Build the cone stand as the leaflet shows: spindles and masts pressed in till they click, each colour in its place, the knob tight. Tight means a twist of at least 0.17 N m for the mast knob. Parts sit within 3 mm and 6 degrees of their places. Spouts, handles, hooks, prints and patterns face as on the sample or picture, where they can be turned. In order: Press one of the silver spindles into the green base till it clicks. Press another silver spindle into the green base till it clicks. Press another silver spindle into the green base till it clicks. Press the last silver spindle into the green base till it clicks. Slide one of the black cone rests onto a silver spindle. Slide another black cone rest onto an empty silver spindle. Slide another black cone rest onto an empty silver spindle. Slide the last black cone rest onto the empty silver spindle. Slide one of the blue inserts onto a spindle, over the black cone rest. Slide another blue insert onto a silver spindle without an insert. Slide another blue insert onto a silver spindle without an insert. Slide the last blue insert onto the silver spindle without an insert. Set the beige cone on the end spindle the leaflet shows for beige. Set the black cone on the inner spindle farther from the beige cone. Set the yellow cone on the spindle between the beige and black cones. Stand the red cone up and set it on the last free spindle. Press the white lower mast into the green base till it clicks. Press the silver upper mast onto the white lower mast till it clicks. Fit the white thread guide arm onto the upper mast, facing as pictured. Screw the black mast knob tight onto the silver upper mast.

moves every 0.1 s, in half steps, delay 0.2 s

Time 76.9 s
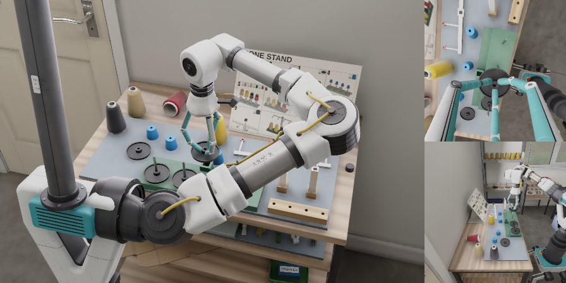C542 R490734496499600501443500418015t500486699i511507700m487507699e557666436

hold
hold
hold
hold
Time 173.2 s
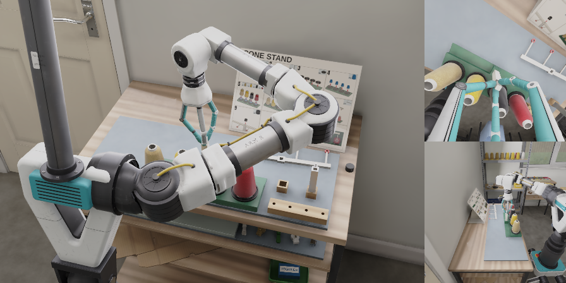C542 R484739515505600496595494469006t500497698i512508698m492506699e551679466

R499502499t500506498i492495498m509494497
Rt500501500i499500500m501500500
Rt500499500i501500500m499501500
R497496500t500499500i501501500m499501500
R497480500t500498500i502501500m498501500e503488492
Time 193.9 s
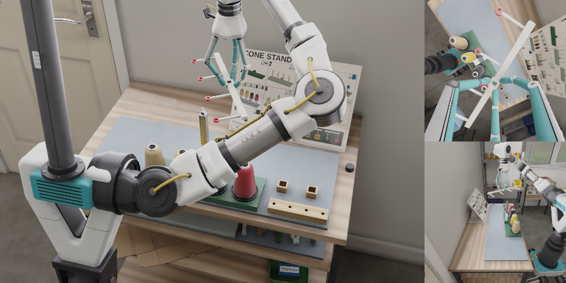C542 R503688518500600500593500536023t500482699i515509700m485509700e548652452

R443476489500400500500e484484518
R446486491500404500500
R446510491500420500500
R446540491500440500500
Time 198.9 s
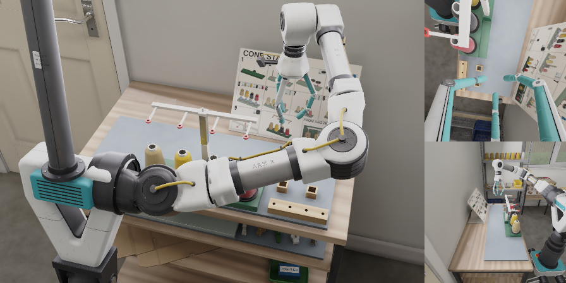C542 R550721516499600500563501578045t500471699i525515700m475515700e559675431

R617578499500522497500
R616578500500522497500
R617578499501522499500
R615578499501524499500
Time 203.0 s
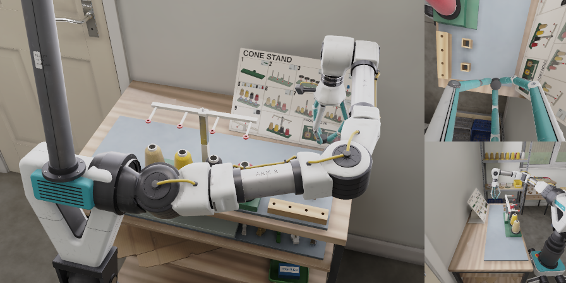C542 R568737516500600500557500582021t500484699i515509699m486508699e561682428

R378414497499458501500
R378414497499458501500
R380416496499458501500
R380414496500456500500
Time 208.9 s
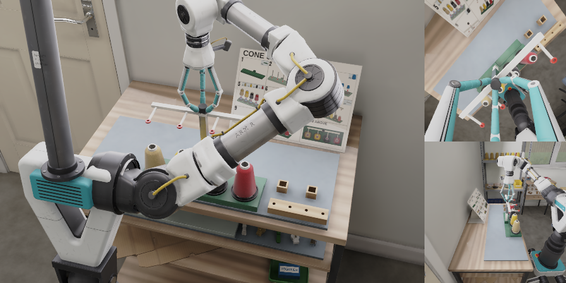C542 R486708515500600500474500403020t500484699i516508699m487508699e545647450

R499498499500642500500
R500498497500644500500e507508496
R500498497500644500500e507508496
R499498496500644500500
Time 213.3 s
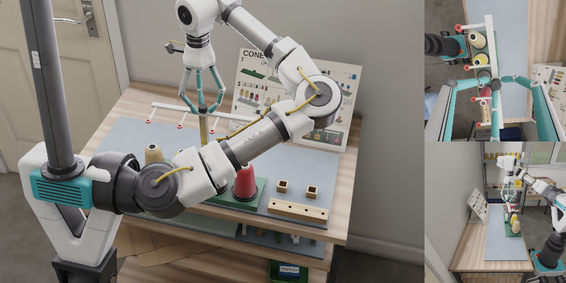C542 R486708514500600500566500575033t500477699i520511699m480511699e550665461

R497496497500356500500
R496498499500364500500
R496498499500400500500
hold
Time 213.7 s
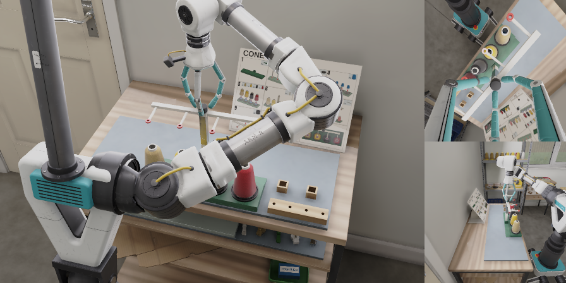C542 R486708514500600500494500600033t500477699i520511699m480511699e550666462

hold
hold
R499498499
hold
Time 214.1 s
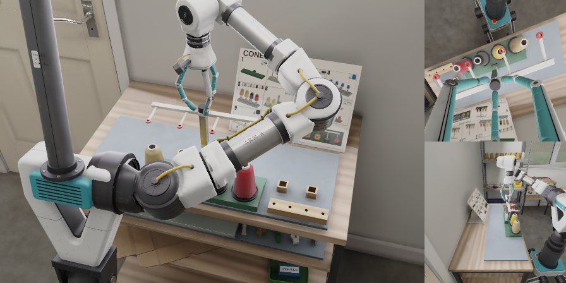C542 R486708514499600500461500592033t500477699i520511699m480511699e550667463

hold
R497498497501504499500t500504500i496498500m504498500
R496498499501510499500e501498493
R496498499501526499500t500504500i496498500m504498500
R496498499500546500500t500504500i496498500m504498500
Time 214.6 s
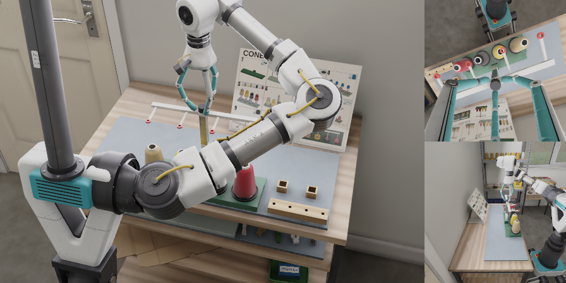C542 R486708514500600500462500593027t500480699i517510699m482510699e550667463

R497496497500578500500t500504500i496498500m500501500e501490487
R497496497500608500500t500499500i496498500m499500500
R497498497500628500500t500506498i492495497m509494497e503484480
R497498500500636500500t500512496i484491494m516490494
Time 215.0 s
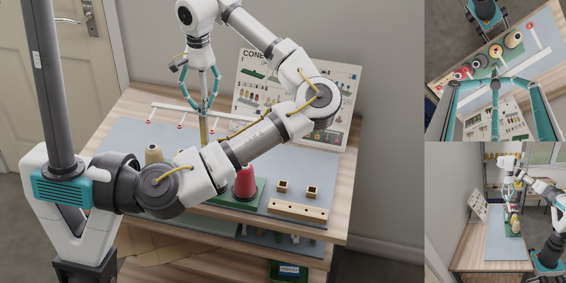C542 R486708514500600500497500600024t500483700i515509700m483511700e550665462

R499498499500640500500t500511496i485493494e499480482
R499496499500642500500t500511496i482493493m516489494
R497496497501642499500t500512496i481493492m517488493
R499496499501642499500t500514495i478492491m519486492e501484482
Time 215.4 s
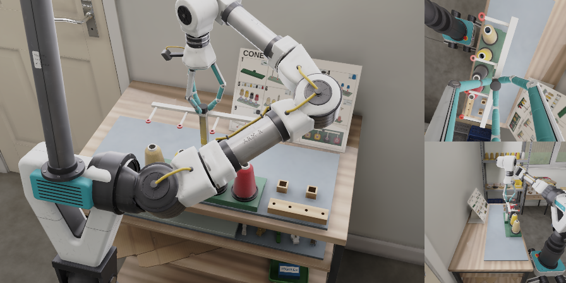C542 R486708514500600499567500574020t500485698i515506699m485510699e549662459

R499496499501640499500t500516495i476491490m521485491
R499496496501640501500t500517494i475490490m522484490e500482477
R499496496501642501500i475491490
R499496496500642500500
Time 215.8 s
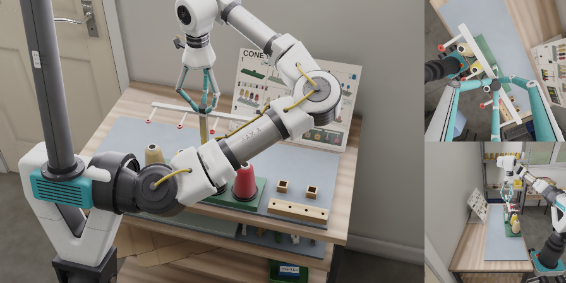C542 R486708515500600500600500506019t500485698i515505699m486510699e549659457

R499496496500642500500e497482483
R497496494500642500500
R497496494501642499500
R497496494501640499500i474492490e494478483
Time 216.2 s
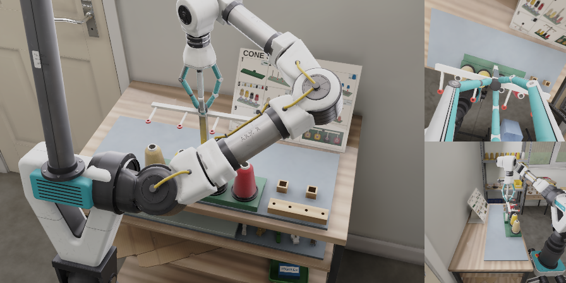C542 R486708515500600500575500434019t500485698i515505699m486510699e548656455

R496496496500640500500
R496496496500640500500
R496496496500642500500e494478483
R496496496500642500500
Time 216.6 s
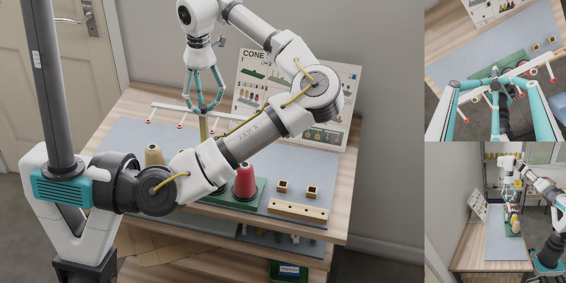C542 R486708515500600500507500400019t500485698i514505699m486509699e547652452

R494496497500642500500i475493490
R494496497500640500500e492478483
R494496497500640500500e494488492
R494494497500640500500
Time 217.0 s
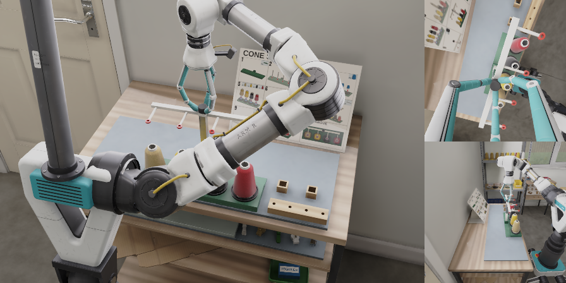C542 R486708515500600500435500424019t500485698i514506699m485509699e546648450

R494496497500642500500e504506499
R494496497500642500500
R494496497500642500500
R496494499500634500500
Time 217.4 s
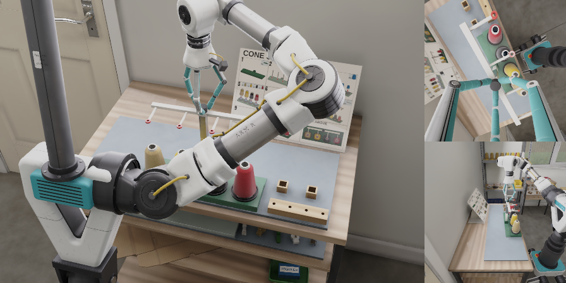C542 R486708514500600500400500491019t500485698i514506699m485509699e545647449

R496494499500598500500
R496494499500556500500
Rt500511497i482497494m516489494
hold
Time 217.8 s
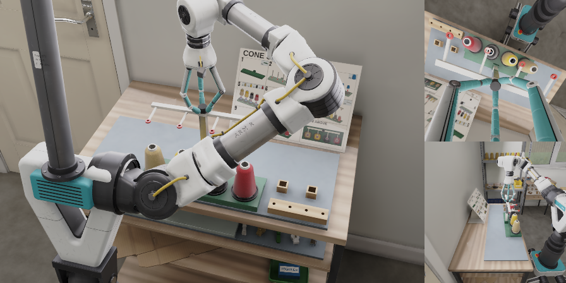C542 R486708514500600500413500549019t500485698i514506699m485509699e545645448

hold
Rm518489493
Rt500506498i491498497m509495497
Rt500500499i500499500m501500500
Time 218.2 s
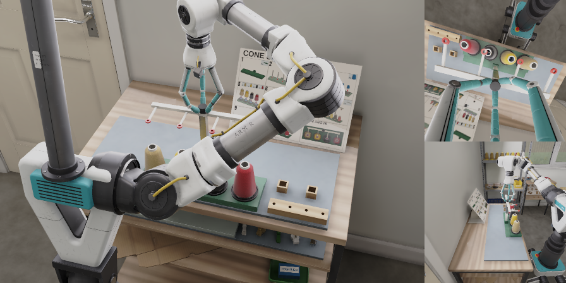C542 R486708514500600500414500551023t500483699i515507700m483509700e545645448

Rt500499500i501500500m499500500
Rt500499500i501501500m499501500
R497496500501486499500t500499500i501502500m498501500
R497498500501460499500t500498500i502502500m498502500
R497498500500426500500t500497500i503502500m497502500
R499498499499396499500t500497500m499501500
R499498499499376499500e513528513
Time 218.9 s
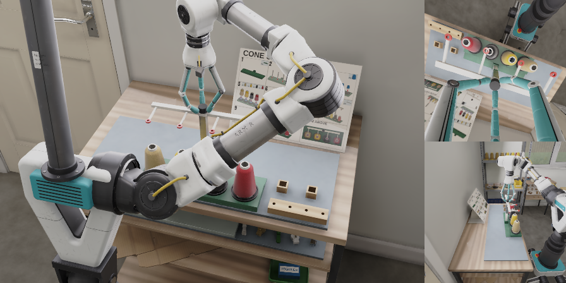C542 R486708514500600500407500536028t500480699i517509700m480511700e545646449

R497498497500366500500i502501500
R496498499500362500500
R497498497500360500500t500499501i501501500e511526508
R499498499500360500500
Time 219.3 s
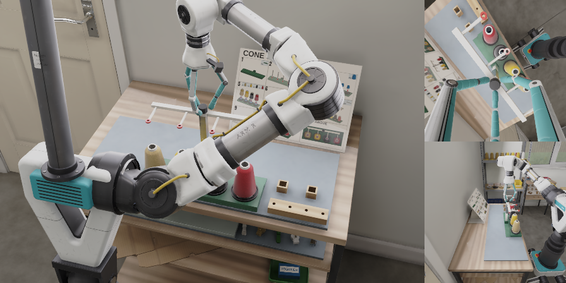C542 R486708514500600500406500467032t500478699i519511700m480511700e547650452

R497498497500360500500
R497496497500360500500
R497498500500360500500e508526511
R497498500500360500500
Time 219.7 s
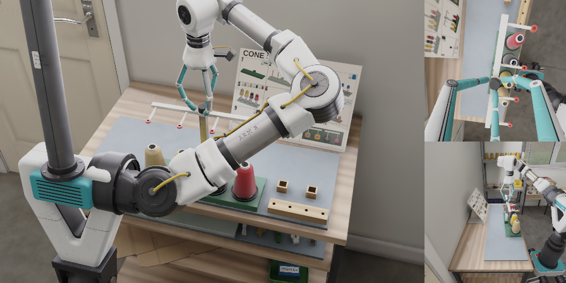C542 R486708514500600500455500411033t500477700i519511700m480511700e548654454

R496498499501360499500
R497498497500360500500e507524510
R497498497500360500500
R497496497500360500500
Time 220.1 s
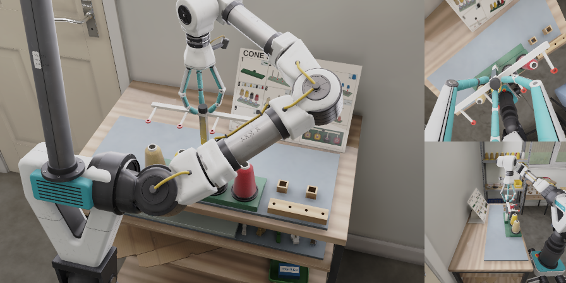C542 R486708514500600500530500405033t500477700i519511700m480511700e549657456

R496498499500358500500e506524511
R497498500500358500500
R497498500500360500500
R497498500500360500500e504522510
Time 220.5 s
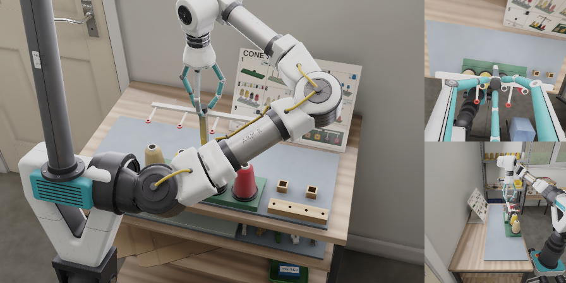C542 R486708514500600500588500453033t500477700i519511700m480511700e549661458

R499498499500360500500
R497498497500360500500
R497496497500360500500e503516506
R496498499500360500500e501504499
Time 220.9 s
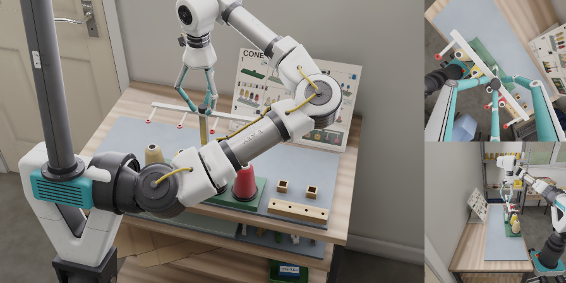C542 R486708514500600500596500528033t500477700i519511700m480511700e550664460

R496496499500360500500
R497498497500360500500e503510500
R499498499500360500500e504504493
R499498499500360500500
